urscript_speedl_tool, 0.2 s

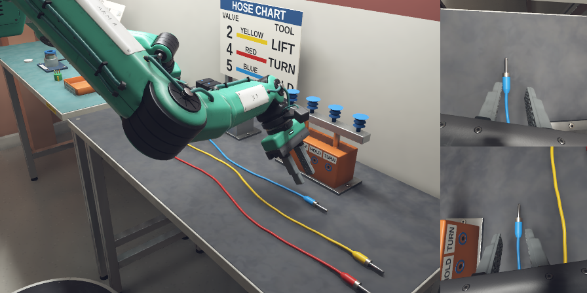R 193 508 821, 46 85 -26, -66 14 -74, 34. L -207 511 1348, -18 90 40, 89 -3 46, 34. Base. Camera 581, 0 47 88, 100 0 0

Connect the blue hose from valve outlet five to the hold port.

speedl(in_tool([-0.009, -0.025, 0.039, -0.19, -0.03, -0.50]), a=5) # right
rq_move(177) # right
speedl(in_tool([-0.005, -0.001, 0.019, 0.21, 0.21, -0.24]), a=5) # left
rq_move(177) # left
set_base([0.000, 0.000, 0.00])
